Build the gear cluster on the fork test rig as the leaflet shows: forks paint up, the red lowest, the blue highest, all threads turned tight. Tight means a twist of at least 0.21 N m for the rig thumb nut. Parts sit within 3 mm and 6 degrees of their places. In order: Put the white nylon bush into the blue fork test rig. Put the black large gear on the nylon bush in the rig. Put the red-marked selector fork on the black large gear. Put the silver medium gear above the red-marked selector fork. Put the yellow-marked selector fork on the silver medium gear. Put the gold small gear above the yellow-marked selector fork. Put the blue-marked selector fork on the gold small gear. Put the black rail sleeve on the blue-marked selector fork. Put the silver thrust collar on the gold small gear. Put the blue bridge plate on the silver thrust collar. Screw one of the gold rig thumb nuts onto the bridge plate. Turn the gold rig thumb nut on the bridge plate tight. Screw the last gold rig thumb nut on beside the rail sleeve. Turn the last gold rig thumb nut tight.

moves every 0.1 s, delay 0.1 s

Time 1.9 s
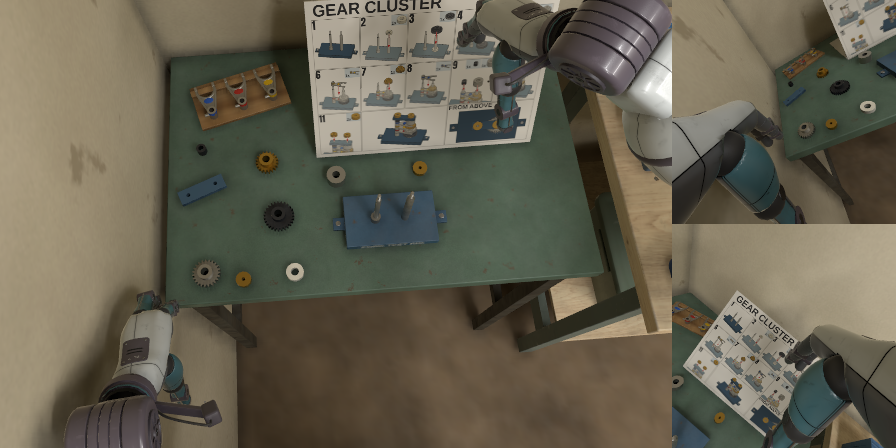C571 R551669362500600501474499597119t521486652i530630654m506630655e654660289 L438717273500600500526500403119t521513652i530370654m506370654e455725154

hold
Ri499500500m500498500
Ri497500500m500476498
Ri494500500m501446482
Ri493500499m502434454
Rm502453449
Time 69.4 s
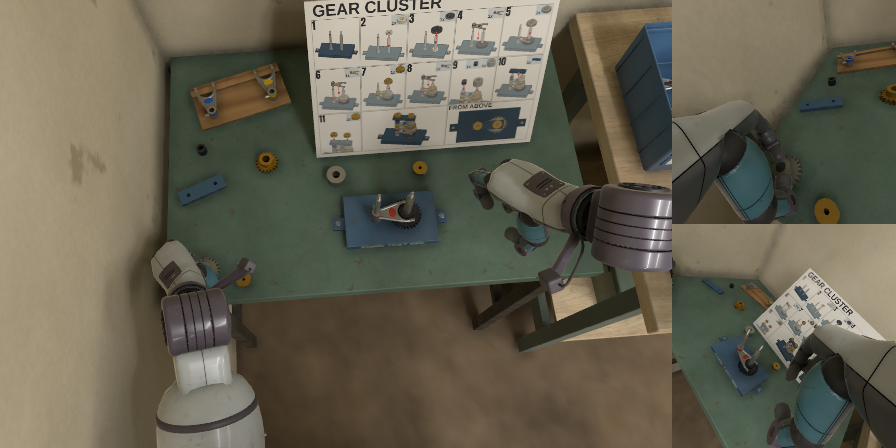C571 R559698319500600500447500585020t525530634i526586635m509554593e687635277 L440742312514598516579499438008t525463633i527423636m509445582e467728177

Lm500499498
L500499500
hold
hold
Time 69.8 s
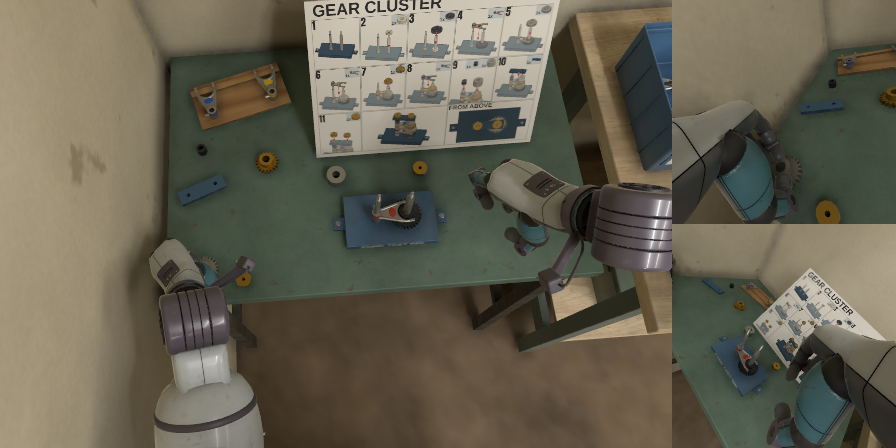C571 R559698319500600500447500585020t525530634i526586635m509554593e687635277 L440741312514598516579499438009t525463633i527423636m509444579e466728178

L507489502500503500500e494497502
L515478505500507500500
L528472509500513500500
L540475512500519500500
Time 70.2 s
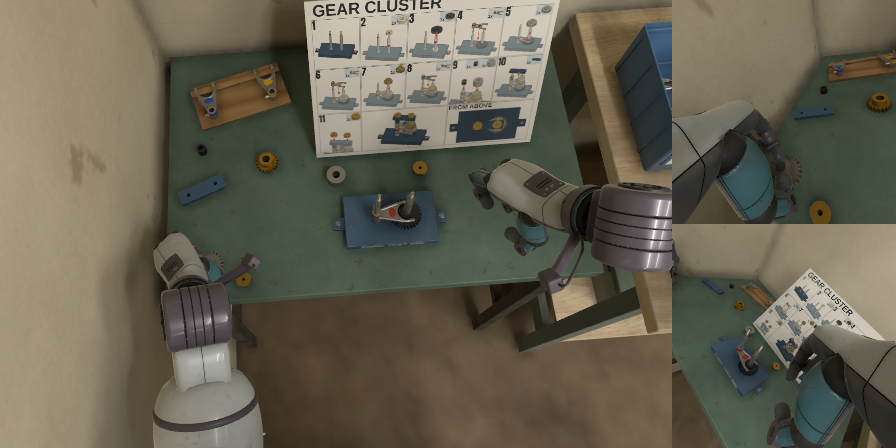C571 R559697319500600500447500585020t525530634i526586635m509554593e687635277 L444735313514598515574499433009t525463633i527423636m509444579e465727179

L546476514500521500500
L547478514500522499500
L548479515500522499500
L548480515500523499500
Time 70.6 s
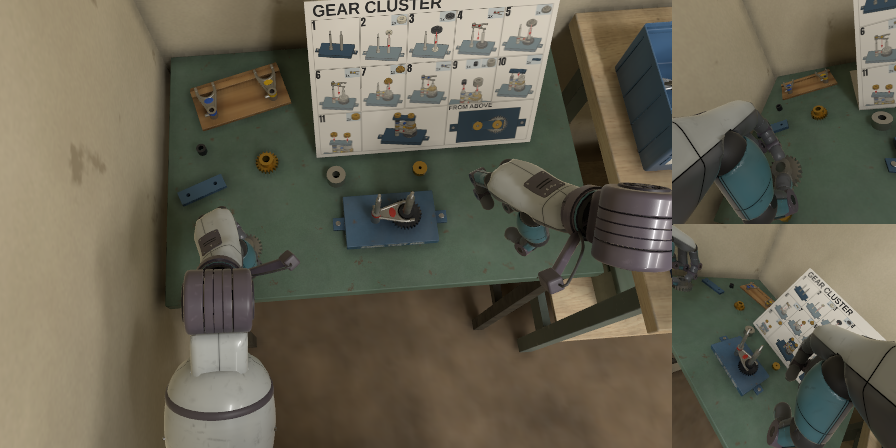C571 R559698319500600500447500585020t525530634i526586635m509554593e687635277 L463726318518598510551500414009t525463633i527423636m509444579e463725185

L548479515500523499500
L548479515500522499500
L549479515500522499500
L549480515501523499500
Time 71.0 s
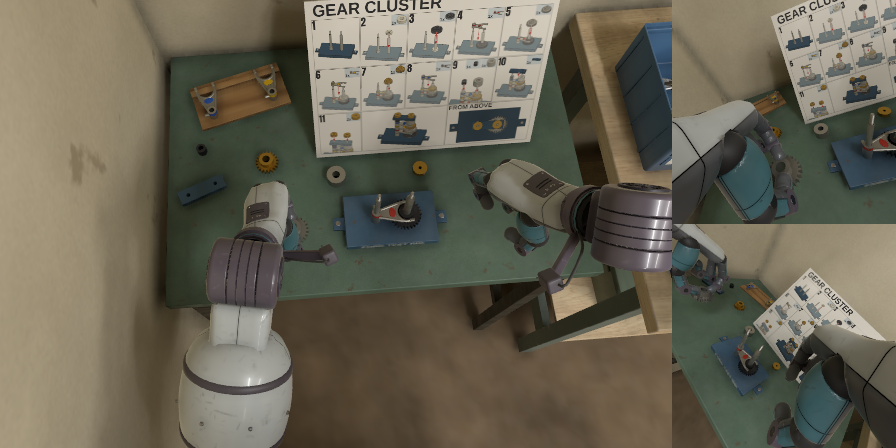C571 R559698319500600500447500585020t525530634i526586635m509554593e687635277 L484718324520598504521500402009t525463633i527423636m509444579e462721195

L549481515501523499500
L550483516500523498500
L551486516500523499500
L551490516500523499500
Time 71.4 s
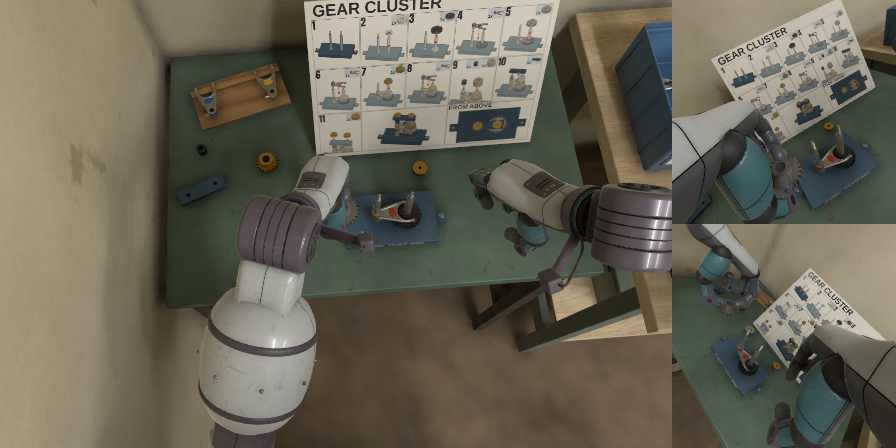C571 R559698319500600500447500585020t525530634i526586635m509554593e687635277 L504711329520598497488500401009t525463633i527423636m509444579e464716208

L551494516500523499500
L549496515500522499500
L540499512500518499500e506487524
L528500509501513498500e495486517
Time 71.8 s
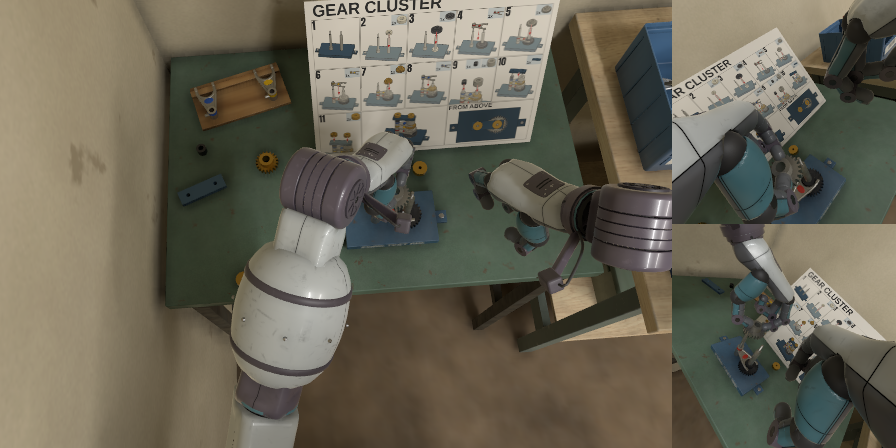C571 R559698319500600500447500585020t525530634i526586635m509554593e687635277 L525709335518598491458499409009t525463633i527423636m509444579e469711221

L513500505e493491508
L504499501500502499500
hold
hold
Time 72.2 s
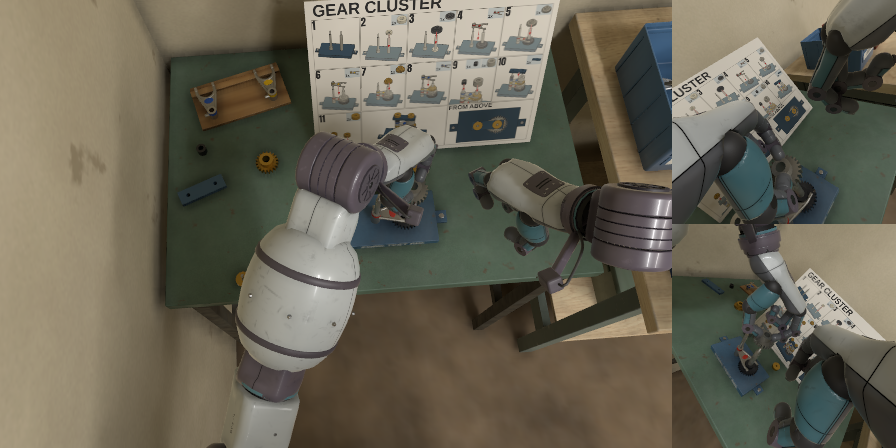C571 R559698319500600500447500585020t525530634i526586635m509554593e687635277 L529709336518598489450499413009t525463633i527423636m509444579e468707226

hold
hold
L500499501
hold
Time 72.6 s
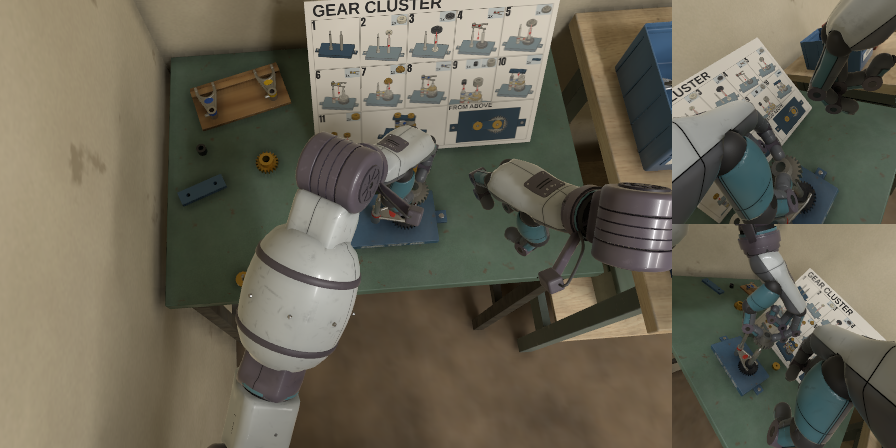C571 R559698319500600500447500585020t525530634i526586635m509554593e687635277 L530709336518598489450500413009t525463633i527423636m509444579e468707226

hold
hold
L502505501
L502511502
L502514502
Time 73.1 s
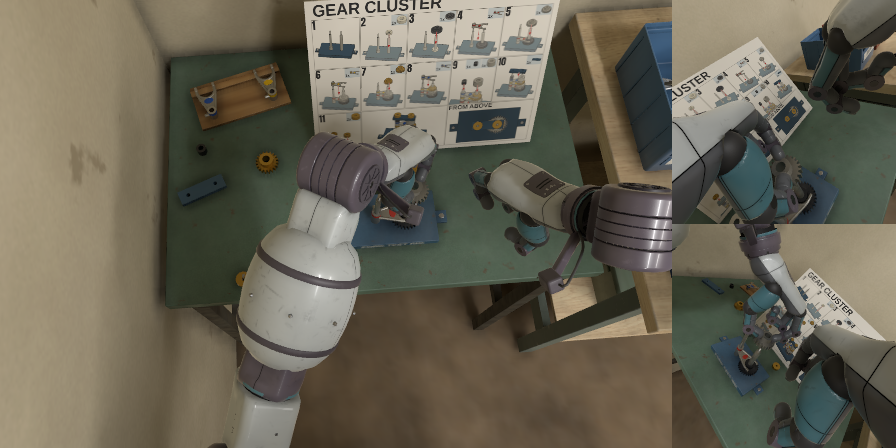C571 R559698319500600500447500585020t525530634i526586635m509554593e687635277 L530710337518598489450500413009t525463633i527423636m509444579e468707226

L501514501
L500514500
L500515500t502487495i502516491
L500517500
